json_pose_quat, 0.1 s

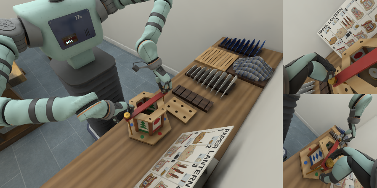R 480 -85 200, 0 2 -100, 8 100 2, 50, tips 13 12 104, 17 73 105, 7 75 104. L 510 134 215, 0 1 -100, -99 -11 0, 0, tips 11 -36 103, 20 -43 105, 6 -51 105. Base. Camera 785 -234 689, -51 44 -74, 70 71 -7
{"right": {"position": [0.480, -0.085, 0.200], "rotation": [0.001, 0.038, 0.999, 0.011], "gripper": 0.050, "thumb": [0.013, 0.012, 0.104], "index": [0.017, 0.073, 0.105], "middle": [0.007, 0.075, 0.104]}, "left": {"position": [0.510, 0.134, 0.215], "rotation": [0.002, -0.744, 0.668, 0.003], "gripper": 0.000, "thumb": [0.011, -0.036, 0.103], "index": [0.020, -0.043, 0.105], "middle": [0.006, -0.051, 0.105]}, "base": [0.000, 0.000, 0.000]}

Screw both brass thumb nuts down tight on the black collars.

{"right": {"position": [0.479, -0.086, 0.201], "rotation": [0.002, 0.038, 0.999, 0.011], "gripper": 0.033, "thumb": [0.013, 0.011, 0.104], "index": [0.017, 0.067, 0.105], "middle": [0.007, 0.068, 0.104]}, "left": {"position": [0.509, 0.133, 0.220], "gripper": 0.030, "thumb": [0.012, -0.016, 0.104], "index": [0.021, -0.061, 0.105], "middle": [0.006, -0.063, 0.105]}}
